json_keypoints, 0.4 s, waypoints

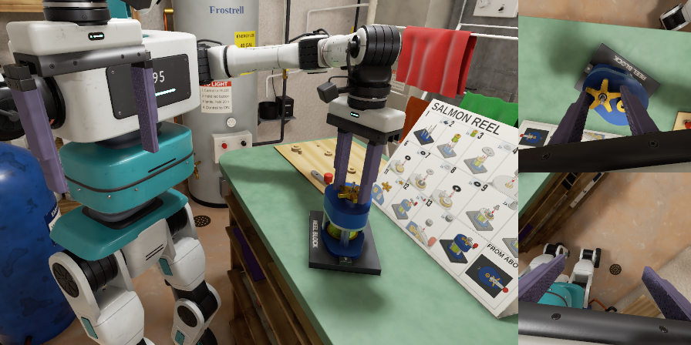R 298 -226 290, 0 0 -100, 0 -100 0, 128. L 532 108 158, -1 -1 -100, -91 41 0, 51. Base. Camera 670 -462 476, -46 76 -45, 85 52 1
{"right": {"points": [297.5, -225.9, 409.9, 297.6, -151.8, 290.0, 297.5, -299.8, 289.9]}, "left": {"points": [532.9, 109.2, 278.3, 500.0, 122.5, 158.4, 564.4, 93.4, 158.3]}, "base": [0.0, 0.0, 0.000]}

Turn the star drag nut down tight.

{"right": {"points": [296.7, -225.7, 410.2, 296.9, -151.7, 290.3, 296.8, -299.7, 290.2]}, "left": {"points": [534.5, 109.9, 279.2, 526.3, 136.9, 159.3, 542.1, 83.6, 159.1]}, "base": [0.2, -0.1, -0.001]}
